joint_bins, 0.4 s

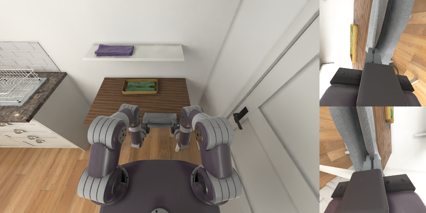R joints -10 49 66 76 -1 -77 -86, 487 -109 41, 90 18 -41, 41 0 91, 9. L joints -11 51 62 80 -1 -78 -85, 486 101 39, 89 -19 -42, -43 1 -90, 5. Torso joints 816. Base. Head 0 52. Camera 18 0 845, 61 0 -79, 0 -100 0

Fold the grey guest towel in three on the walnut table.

127 142 131 115 129 111 128 24 127 142 132 115 129 111 127 54 128 128 128 128 128 128
